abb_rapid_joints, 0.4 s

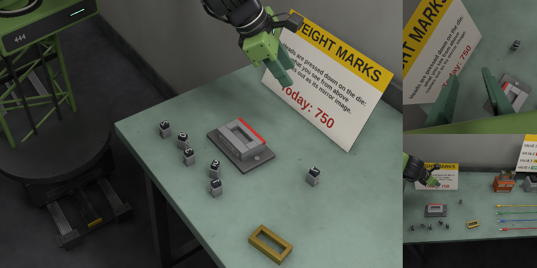R joints -4 38 96 51 26 109, 983 145 161, 43 37 -82, 55 -83 -9, 43. Torso joints 599. Base. Camera 1375 -518 752, -49 50 -71, 72 70 0
MoveAbsJ [-3.9,37.7,96.3,50.6,26.1,109.5], vmax, fine, tool0;
g_MoveTo 42.7;
Set_torso [599.1];
Set_base [0.0,0.0,0.0];

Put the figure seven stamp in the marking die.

MoveAbsJ [1.9,48.0,80.7,53.0,48.6,82.6], vmax, fine, tool0;
Set_base [0.1,0.0,0.0];
